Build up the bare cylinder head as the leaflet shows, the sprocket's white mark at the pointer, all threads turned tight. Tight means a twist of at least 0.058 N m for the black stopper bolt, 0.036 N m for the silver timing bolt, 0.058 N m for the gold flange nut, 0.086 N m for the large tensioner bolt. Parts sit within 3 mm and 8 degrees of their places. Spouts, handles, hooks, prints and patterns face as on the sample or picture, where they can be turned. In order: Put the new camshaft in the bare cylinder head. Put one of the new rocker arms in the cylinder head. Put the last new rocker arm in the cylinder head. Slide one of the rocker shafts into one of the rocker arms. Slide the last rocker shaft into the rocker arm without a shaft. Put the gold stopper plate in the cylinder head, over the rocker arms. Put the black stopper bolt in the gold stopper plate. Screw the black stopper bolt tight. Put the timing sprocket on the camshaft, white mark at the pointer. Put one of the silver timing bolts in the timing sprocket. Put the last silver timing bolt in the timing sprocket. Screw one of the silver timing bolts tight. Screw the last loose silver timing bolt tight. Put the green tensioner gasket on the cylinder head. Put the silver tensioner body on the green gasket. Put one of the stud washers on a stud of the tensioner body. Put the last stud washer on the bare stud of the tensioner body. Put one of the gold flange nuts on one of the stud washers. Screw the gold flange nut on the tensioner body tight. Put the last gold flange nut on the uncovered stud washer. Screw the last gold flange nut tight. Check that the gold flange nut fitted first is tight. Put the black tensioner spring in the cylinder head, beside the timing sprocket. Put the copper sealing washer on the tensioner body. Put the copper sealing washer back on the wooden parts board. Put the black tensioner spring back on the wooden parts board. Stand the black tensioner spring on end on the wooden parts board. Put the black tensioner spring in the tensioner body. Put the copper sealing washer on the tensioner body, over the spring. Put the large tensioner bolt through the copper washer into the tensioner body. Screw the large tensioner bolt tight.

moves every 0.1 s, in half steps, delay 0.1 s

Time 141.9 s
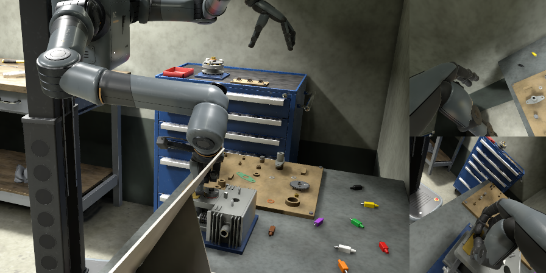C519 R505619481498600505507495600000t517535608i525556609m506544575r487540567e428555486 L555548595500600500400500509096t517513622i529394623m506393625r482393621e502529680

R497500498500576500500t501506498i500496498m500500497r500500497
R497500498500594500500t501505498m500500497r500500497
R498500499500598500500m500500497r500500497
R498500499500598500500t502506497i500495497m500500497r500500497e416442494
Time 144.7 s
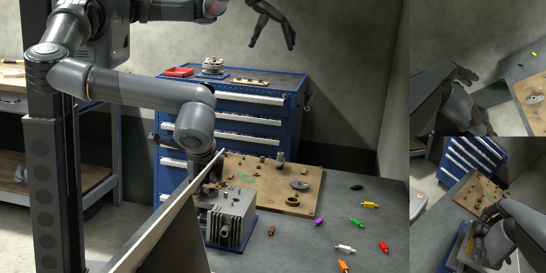C519 R505619481500600505542496591000t517535607i525556609m506544572r487541564e418552484 L555548595500600500400500509096t517513622i529394623m506393625r482393621e502529680

R497502498500598500500t502507497m500500497r500500497
R498500499500576500500t501504499i500496498m500500499r500500499e453434497
R499498502501536498500t499500500i500499500m500500502r500500502
Rt500499500i500501500
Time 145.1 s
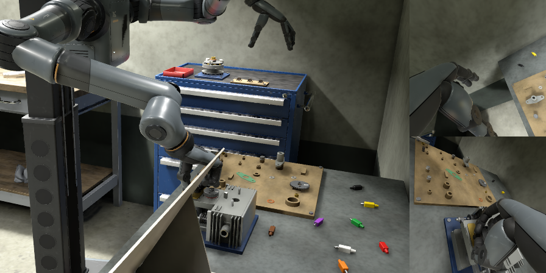C519 R505619480503600504589496546000t516535607i525556609m506544569r487541561e403539483 L555548596500600500400500509096t517513622i529394623m506393625r482393621e502528680

R500498500t500498500i500502500
R500498500500478500500t501497500i500503500
R500498500499442502500
R502498504500416500500t501500500i500503500m500500501r500500501
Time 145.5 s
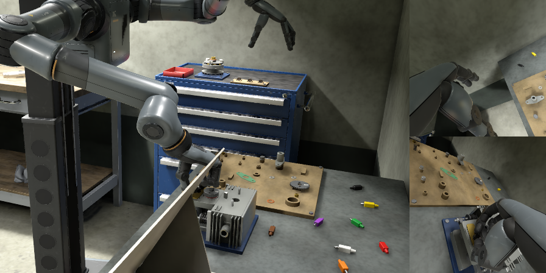C519 R504619480503600504588495548002t516533608i525558609m506544571r487541563e403540483 L555548595500600500400500509096t517513622i529394623m506393625r482393621e502528680

R502500504500408500500m500500502r500500502
R500502503500404500500t501506500i500495500m500500503r500500503
R500502503499398502500
R500500503499420502500i499494500
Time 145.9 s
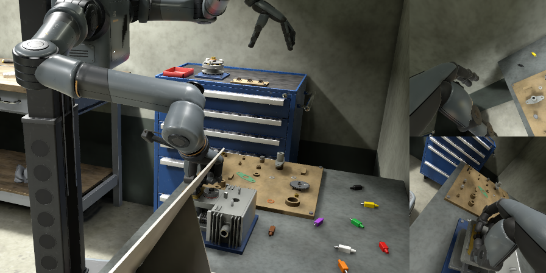C519 R505619481501600505540495591002t517534608i525559609m506544573r487540565e418552485 L555548595500600500400500509096t517513622i529394623m506393625r482393621e502528680

R500500503499462502500t501501499i500498498
R500502500499512502500t501504497i500496496m500500498r500500498e491492496
R498502499500560500500t501507496i499494495m500500497r500500497
R497500498500588500500t501507497i500495497m500500497
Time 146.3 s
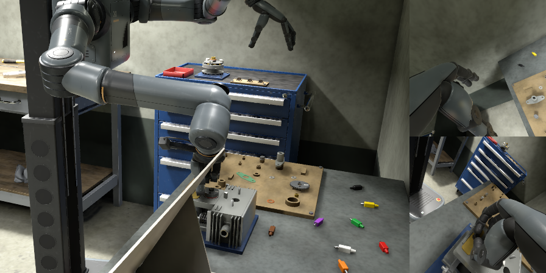C519 R505620481498600505511495599000t517534608i525556609m506544574r487541566e427554486 L555549596500600500400500509096t517513622i529394623m506393625r482393621e502528680

R497500498500596500500m500500497r500500497
R497500498500596500500t502507497i499494497m500500497r500500497e415444492
R498500496500598500500m500500497
R498500499501576498500t501504498i500497498m500500499r500500499
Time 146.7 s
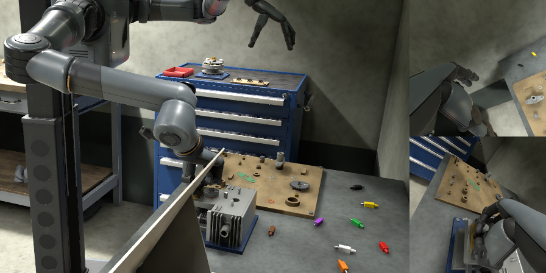C519 R505620480501600504571496571000t516535607i525557609m506544570r487541562e409546483 L555548595500600500400500509096t517513622i529394623m506393625r482393621e502529680

R499498502502536497500t499500500i500499500m500500502r500500502
R500498503501508498500t500499500i500501500
R502498501t500498500i500502500
R501498498499478502500t501498500i500503500
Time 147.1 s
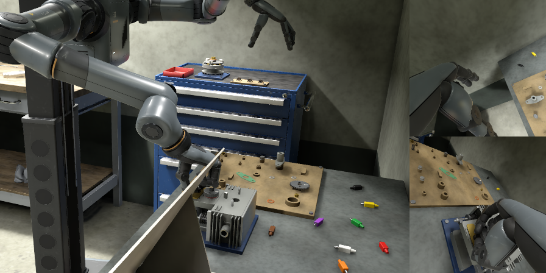C519 R505619480504600505590495543000t515534607i525557609m506544570r487541563e403537483 L555548595500600500400500509096t517513622i529394623m506393625r482393621e502529680

R500498500499442502500
R500498503500416500500i500502500m500500501r500500501
R503500502500408500500m500500502r500500502e578550504
R502502501500406500500t501506500i500495500m500500504r500500503
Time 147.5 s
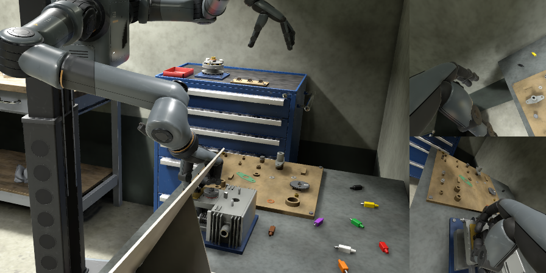C519 R504619480502600505569495572003t516532607i525560609m506544571r487541563e409547484 L555548596500600500400500509096t517513622i529394623m506393625r482393621e502529680

R500500503500400500500t501506500r500500503
R499500504499420502500i500495500
R500500503499460502500t501501499i500499498
R497502500499512502500t501504498i500496497m500500498r500500498
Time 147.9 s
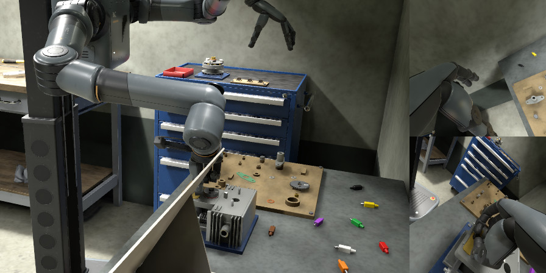C519 R505619481499600505510495599000t517535608i525557610m506544575r487541567e427554486 L555548595500600500400500509096t517513622i529394623m506393625r482393621e502529680

R497502498499560502500t502507496i500494496m500500497r500500497
R497502498500588500500m500500497r500500497e414468486
R497502498500596500500t502508496m500500497r500500497
R497502498500598500500m500500497r500500497
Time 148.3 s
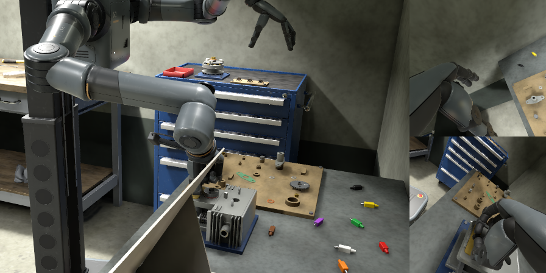C519 R505619481500600505542495591000t517535608i525556608m506544572r487541564e418551484 L555548595500600500400500509096t517513622i529394623m506393625r482393621e502529680

R497502498500598500500m500500497r500500497e426424494
R497502500501576498500t501504498i500497498m500500499r500500499
R499500502501536498500t500499500i500499500m500500502r500500502
Ri500501500
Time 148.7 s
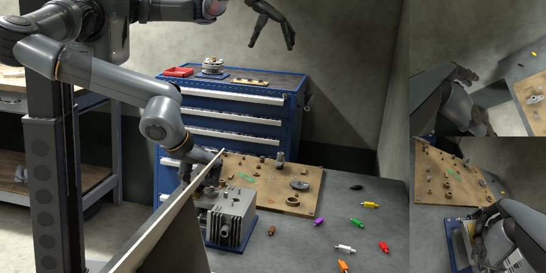C519 R505619480503600504588496546000t516535607i525557608m506544569r487541561e404537483 L555548596500600500400500509096t517513622i529394623m506393625r482393621e502529680

R500498500500500500500t500498500i500502500
R500498500500478500500t500498500i500503500
R500500500500442500500
R502500504500416500500t501499500i500502500m500500501r500500501
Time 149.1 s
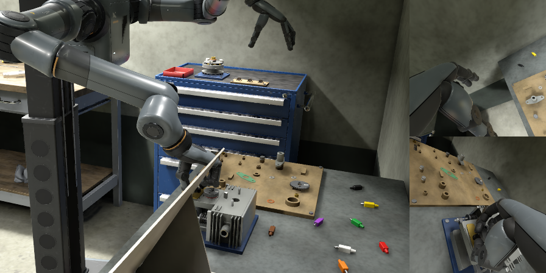C519 R505619480503600504588495548002t516533607i525558608m506544571r487541563e404538483 L555548595500600500400500509096t517513622i529394623m506393625r482393621e502529680

R502500504500408500500m500500502r500500502e578552504
R503498502500428500500t501500500m500500503r500500503
R502496501500464500500
R497498500499490502500
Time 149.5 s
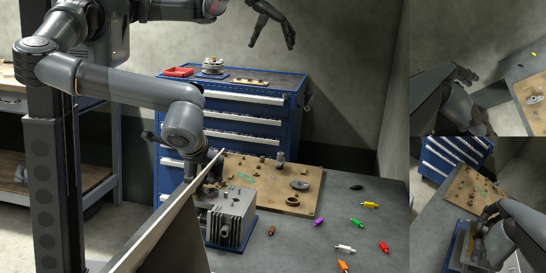C519 R505619481501600506546494589004t517532607i525560608m506544573r487541565e417550484 L555548595500600500400500509096t517513622i529394623m506393625r482393621e502528680

hold
hold
R500500500
R502502501500494500500t501503500i500498500
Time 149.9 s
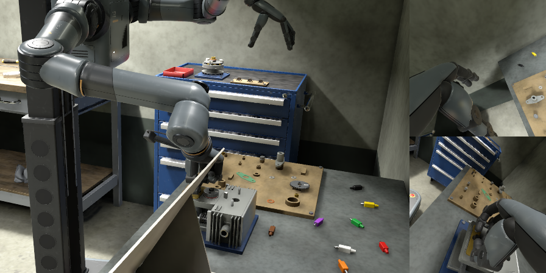C519 R505619481500600505542495591003t517532607i525560608m506544574r487541566e418550484 L555548596500600500400500509096t517513622i529394623m506393625r482393621e502529680

R500502500500458500500t501505500i500496500
R499504502500426500500i499496500
R502502501500444500500t500504500i500496500
R502502501499486502500t500500499i500499499
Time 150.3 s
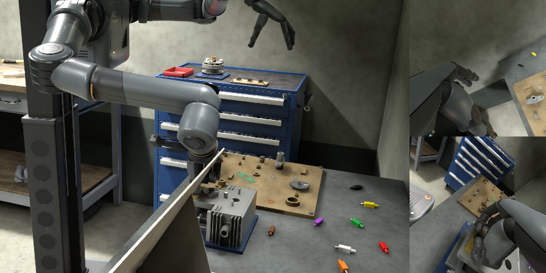C519 R504619481499600505516495599000t518535608i525558609m506544574r487541566e426553485 L555548595500600500400500509096t517513622i529394623m506393625r482393621e502529680

R500502500499536502500t500503498i500496498m500499498r500500498
R498502499500576500500t500506497i499494496m500500497r500500497
R500502497501594498500m500500497e410458485
R500500497501598498500t501507497i499494497m500500497r500500497
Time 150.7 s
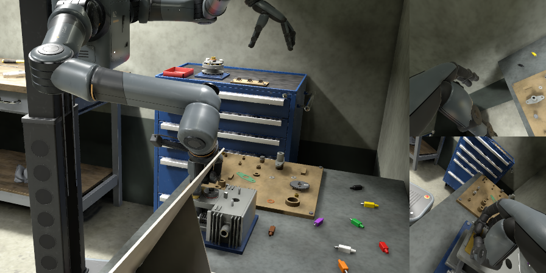C519 R505620481499600505534496594000t517536607i525557608m506544573r487541565e421552485 L555548595500600500400500509096t517513622i529394623m506393625r482393621e502529680

R501500496500600500500m500500497r500500497
R500502497500592500500t502505498i500495497m500500498r500500498
R501500498501556498500t501501499i500498499m500500501r500500501
R502498501t500499500i500501500m500500502r500500502
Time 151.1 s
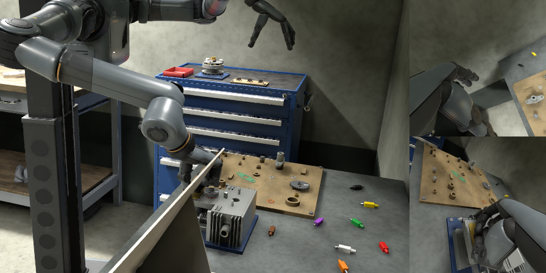C519 R504620480502600504587496550000t517536607i525557608m506544569r487541561e405538483 L555548596500600500400500509096t517513622i529394623m506393625r482393621e502529680

Rt500498500
R501498498500492500500i500503500
R500498500499462502500t500499500
R500500503499428502500
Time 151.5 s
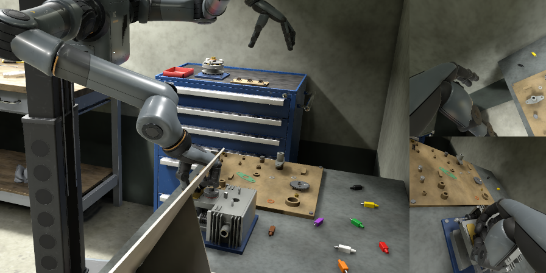C519 R505619480503600504589495544000t516534607i525558608m506544571r487541563e404536483 L555548595500600500400500509096t517513622i529394623m506393625r482393621e502529680

R502500504500410500500t500499500m500500502r500500502
R503500502501404498500t501503501i500498501m500500504r500500504
R500502503500402500500t501505501i500496501
R498502503499406502500i500496501
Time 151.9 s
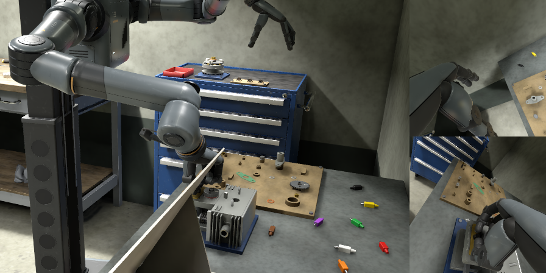C519 R505619480501600505549495587001t517534607i525559608m506544573r487541565e416550484 L555548595500600500400500509096t517513622i529394623m506393625r482393621e502529680

R498500503499440502500t500500499i500499499e563508508
R499502502499484502500t501502498i500497497m500500499r500500498
R498502499499536502500t501506496i499495496m500500497r500500497
R500500497500576500500t501508497i499494497r500500497
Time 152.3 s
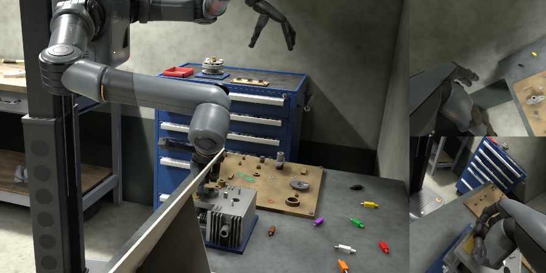C519 R505620481499600505508495600000t517535607i525557608m506544575r487541566e428553486 L555548596500600500400500509096t517513622i529394623m506393625r482393621e502529680

R498500496500594500500t501507497i500495497m500500497r500500497
R497500498500598500500m500500497r500500497
R500500497500598500500i500494497m500500497r500500497
R500500497501590498500t501505498i499495498e445416495
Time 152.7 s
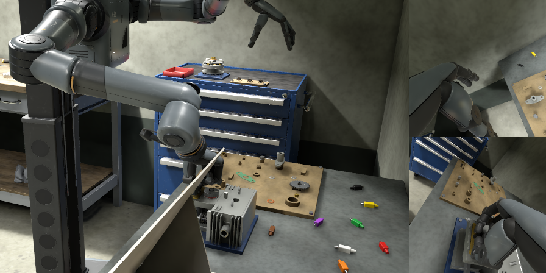C519 R505620480501600505565496576000t517536607i525557608m506544571r487541562e411546483 L555548595500600500400500509096t517513622i529394623m506393625r482393621e502529680

R500498500501558498500t500502499i500498499m500500501r500500501
Rt500499500i500501500m500500502r500500502
R502498501t500498500i500502500
R502498501500492500500t500498500i500503500
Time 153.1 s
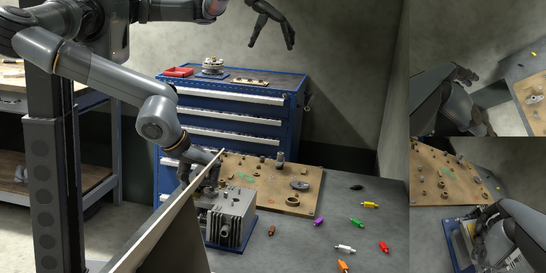C519 R504619480503600504591495542000t516536607i525557608m506544570r487541562e404534483 L555548596500600500400500509096t517513622i529394623m506393625r482393621e502529680

R500498500500460500500
R500500500500426500500
R502500504500410500500t501499500m500500502r500500502
R503500502500406500500t501503500i500498500m500500504r500499504
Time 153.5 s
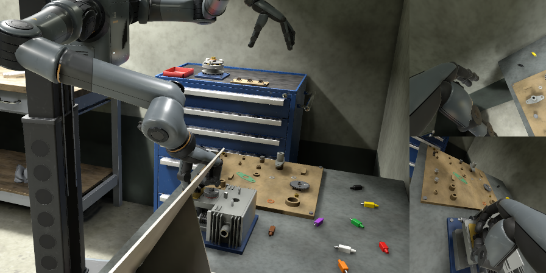C519 R504619480502600505576495565002t516534607i525560608m506544571r487541563e408543483 L555548596500600500400500509096t517513622i529394623m506393625r482393621e502529680

R500502503500402500500t501505500i500496500e595540511
R499502504499406502500i499496500r500500502
R498500503499440502500t500499500i500501500
R499502502499482502500t501502498i500498498m500500499r500500499
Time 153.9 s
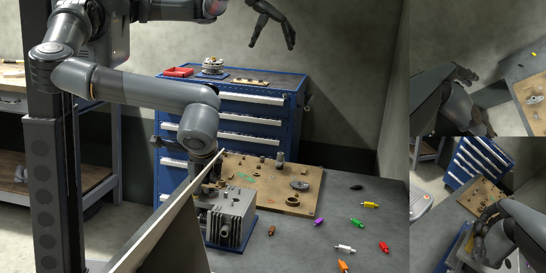C519 R505619481499600505516495598000t517536608i525558609m506544575r487540566e426553485 L555548595500600500400500509096t517513622i529394623m506393625r482393621e502528680

R498502499499536502500t501505497i500496497m500500497r500500497
R497500498500576500500t501507497i499494497
R497500498500594500500m500500497r500500497e407460486
R497500498500598500500m500500497r500500497
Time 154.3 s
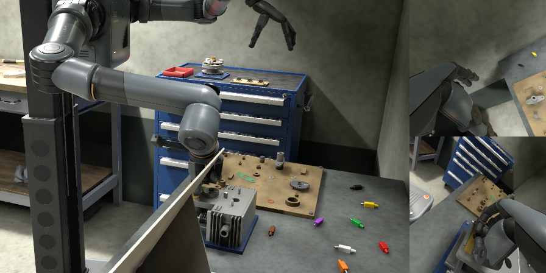C519 R505620481500600505534495594000t517535607i525557608m506544572r487540564e421551484 L555548595500600500400500509096t517513622i529394623m506393625r482393621e502528680

R497500498500598500500t502507497m500500497r500500497
R498500499501590498500t502505498i500495498e443418497
R499500502501554498500t501502499i500498499m500500501r500500501
R500498503501520498500t500499500i500501500m500500502r500500502
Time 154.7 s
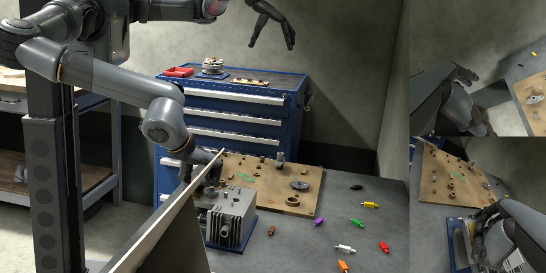C519 R505620480502600504586496550000t517536607i525557608m506544569r487540561e405538483 L555548595500600500400500509096t517513622i529394623m506393625r482393621e502528680

Rt500498500i500502500
R500498500500492500500t500498500
R500498500499460502500
R502498501497428500500
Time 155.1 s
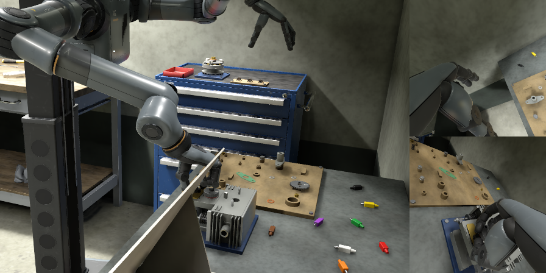C519 R505619480503600505590495544001t516534607i525559608m506544571r487540563e404535483 L555548595500600500400500509096t517513622i529394623m506393625r482393621e502528680

R502500504500410500500t500499500i500501500m500500502r500500502
R500500503502412501500t501499500m500500503r500500503
R502498501502446501500m500500503r500500503
R500498500500478500500r500500502
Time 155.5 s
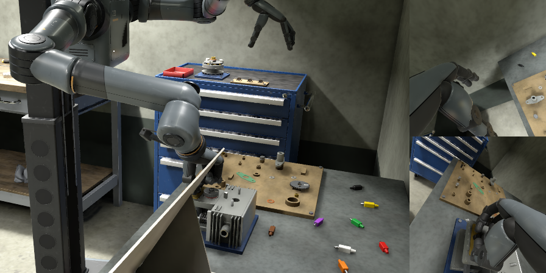C519 R505619481501600506551495586002t517533607i525560609m506544573r487540564e415549484 L555548595500600500400500509096t517513622i529394623m506393625r482393621e502528680

hold
Rm500500501
hold
hold
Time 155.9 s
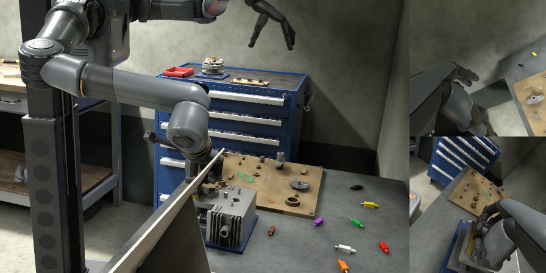C519 R505619481500600506542495591003t517533607i525560609m506544574r487540566e418550484 L555548596500600500400500509096t517513622i529394623m506393625r482393621e502528680

R502502501499458502500t500505500i500496500
R499502502499424502500
R503500502500440500500i500495500
R502502501500484500500t500499500i500499500
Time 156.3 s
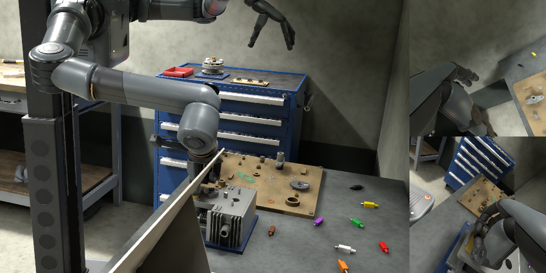C519 R504619481499600505516495599000t517535607i525558609m506544575r487540566e426553486 L555548595500600500400500509096t517513622i529394623m506393625r482393621e502528680

R500502500500536500500t501502499i500497498m500500499r500500499e463488491
R498502499500576500500t501505497i500494496m500500497r500500497
R497500498500594500500t501506497
R497500498500596500500t501507497m500500497r500500497e412442489
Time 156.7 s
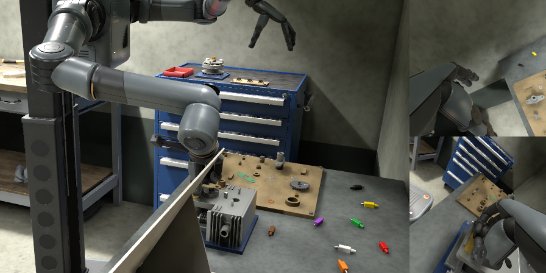C519 R505620481499600505534496594000t517535607i525557609m506544574r487540565e421551484 L555549596500600500400500509096t517513622i529394623m506393625r482393621e502529680

R498500496500598500500m500500497r500500497
R498500499501592498500t501505498i499495497r500500498
R499498502501558498500t501501499i500498499m500500501r500500501
Rt500499500i500501500m500500502r500500502
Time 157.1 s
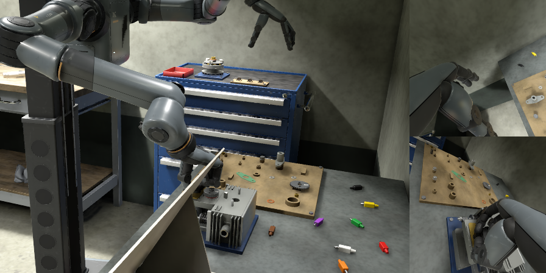C519 R505620480502600504587496550000t517536607i525557609m506544570r487540561e405537483 L555548596500600500400500509096t517513622i529394623m506393625r482393621e502529680

R502498501t500498500
R500498500500492500500t500498500i500503500
R500498500498462499500
R502498501498428499500m500500501r500500501
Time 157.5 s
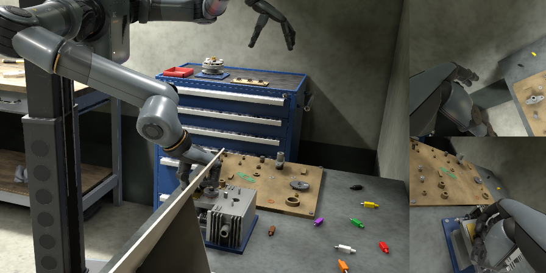C519 R505619480503600504590496544001t516534607i525558609m506544572r487540563e405535483 L555548595500600500400500509096t517513622i529394623m506393625r482393621e502529680

R503500502500410500500t501499500m500500502r500500502
R503500502502406501500t501503500i500498500m500500503r500500503e584554506
R500502503500402503500t501505500i500495500
R500500503499404502500
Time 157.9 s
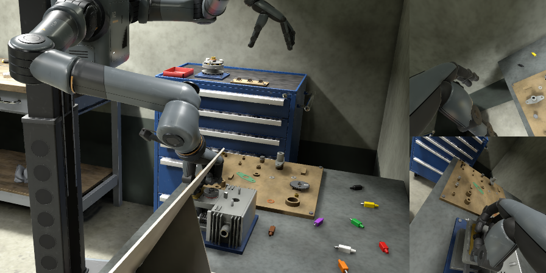C519 R505619480501600505550495587002t517533607i525560609m506544574r487540565e416549484 L555548595500600500400500509096t517513622i529394623m506393625r482393621e502529680

R499500502499440502500t500499500i500500499
R499502502499484502500t501502499i500498498m500499499r500500499
R498502499499536502500t501505497i500496497m500500497r500500497
R497502498500576500500t501505498i500497499e427470485
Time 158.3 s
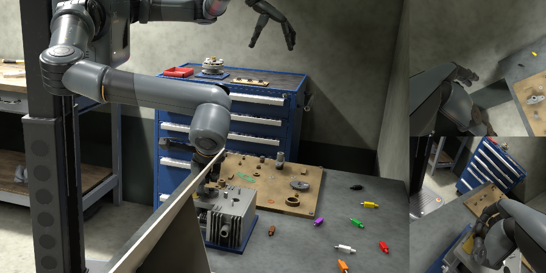C519 R505620481498600505508495600000t517535607i525557608m506544575r487540566e428553486 L555548596500600500400500509096t517513622i529394623m506393625r482393621e502529680

R497500498500594500500t501506498i500496499m500500497r500500497
R497500498500600500500i499495498m500500497r500500497
R497502498500600500500t502507497i500494497m500500497r500500497
R498502499501590498500t501505498i499495498
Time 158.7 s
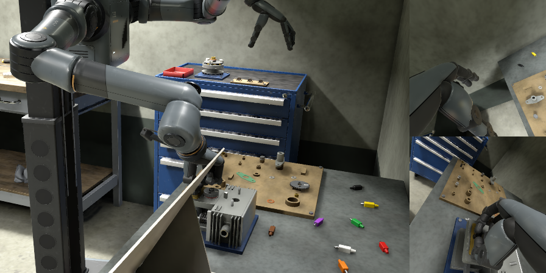C519 R505620480501600505565496576000t517536607i525557609m506544571r487540562e412545483 L555548595500600500400500509096t517513622i529394623m506393625r482393621e502529680

R500500500501556498500t500502499i500498499m500500501r500500501
Rt500499500i500501500m500500502r500500502
R502498501t500498500i500502500
R500498500500492500500i500503500
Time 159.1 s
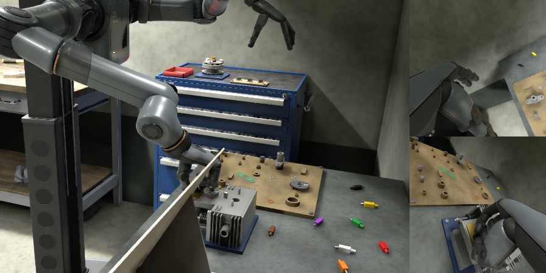C519 R505619480503600504590495542000t516535607i525557608m506544570r487540562e405534483 L555548595500600500400500509096t517513622i529394623m506393625r482393621e502529680

R500498500498462499500e514538500
R502498501498428499500t501499500
R502500504500410500500m500500502r500500502
R502502504502406501500t501503500i500498500m500500504r500500504
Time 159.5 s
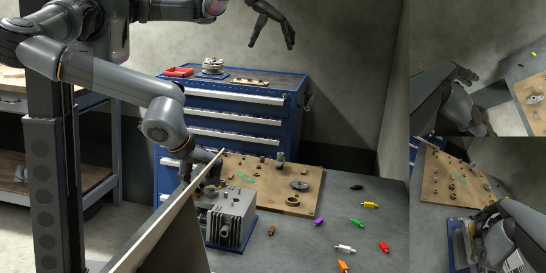C519 R505619480502600504576495565002t516534607i525560608m506544571r487540562e408542483 L555548596500600500400500509096t517513622i529394623m506393625r482393621e502529680

R500502503499402502500t500505500i499496500r500500504
R500500503499406502500
R499500502499440502500t500499500i500501500
R499500502499484502500t501502499i500498499m500500499r500500499
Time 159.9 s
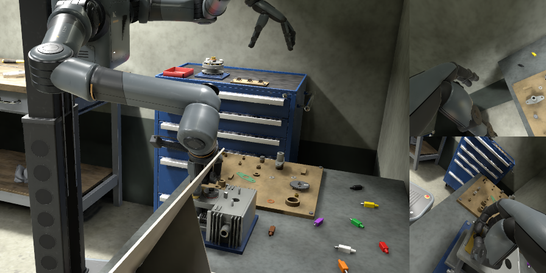C519 R505620481499600505516495599000t517536608i525558609m506544575r487540567e426553485 L555548595500600500400500509096t517513622i529394623m506393625r482393621e502529680

R498502499499536502500t501505497i499495497m500500497r500500497e467484491
R500502497500576500500t501506497
R497500498500594500500t501506497i500495497m500500497r500500497
R497500498500598500500m500500497r500500497
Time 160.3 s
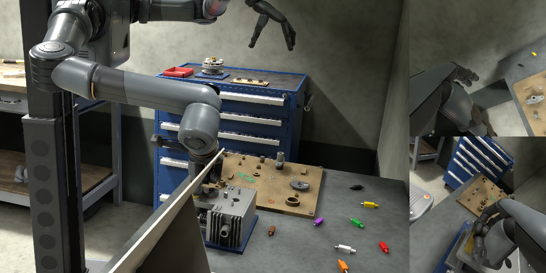C519 R505620481499600505533496594000t517536607i525557608m506544572r487540564e421551484 L555548595500600500400500509096t517513622i529394623m506393625r482393621e502529680

R500500497500598500500t502506498i500494497m500500497r500500497e423430495
R500500497501590498500t502505498i500495498e452410495
R500500500501556498500t500502499i500498499m500500501r500500501
Rt499499500i500501500m500500502r500500502
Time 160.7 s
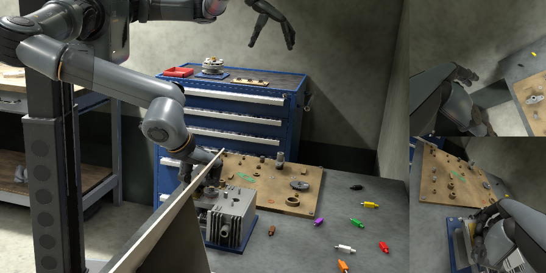C519 R505620480502600504586496550000t517536607i525557608m506544569r487540561e406536483 L555548595500600500400500509096t517513622i529394623m506393625r482393621e502528680

R502498501t500498500i500502500
R500498500498492499500
R500498500498462499500
R502498501500428500500
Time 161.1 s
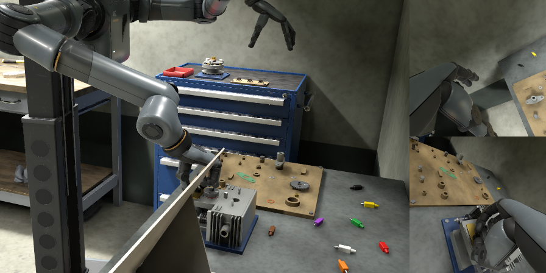C519 R505619480503600504590496544000t516534607i525559608m506544571r487540563e405533483 L555548595500600500400500509096t517513622i529394623m506393625r482393621e502528680

R502500504502410501500t500499500i500501500m500500502r500500502
R502500504502412501500m500500503r500500503
R502498501500444500500t501498501m500500503r500500503
R499498502500480500500
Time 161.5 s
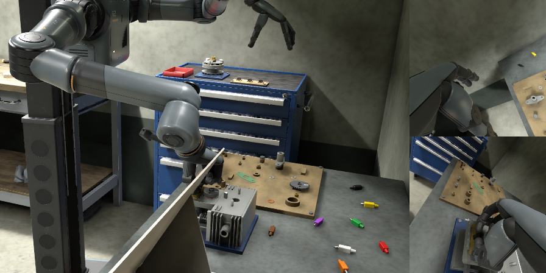C519 R505619481501600506551495586001t517534607i525560608m506544573r487540565e416548484 L555548595500600500400500509096t517513622i529394623m506393625r482393621e502528680

R494498501499496502500i500501501
R497498500m500500501
hold
R501502498500494500500t500503500i500497500
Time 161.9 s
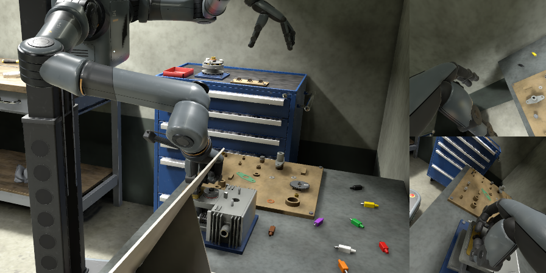C519 R505619481500600505542495590003t517532608i525560609m506544574r487540566e418549484 L555548596500600500400500509096t517513622i529394623m506393625r482393621e502528680

R500504500500458500500t500505500i500495500
R499504502500428500500t500505500i500495500
R502502504500444500500t500504500i500499500
R502502501499484502500t500500499i500498498
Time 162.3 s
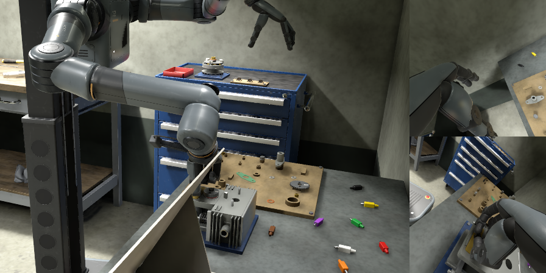C519 R504620481499600505516495599000t517536608i525557610m506544575r487540566e426553485 L555548595500600500400500509096t517513622i529394623m506393625r482393621e502528680

R498502499499536502500t501503498i500495497m500500497r500500498e468486490
R498502499500576500500t501506497i500492496r500500497
R498500496500594500500t501506497i500494497m500500497
R498500496501598498500i499493496m500500497r500500497
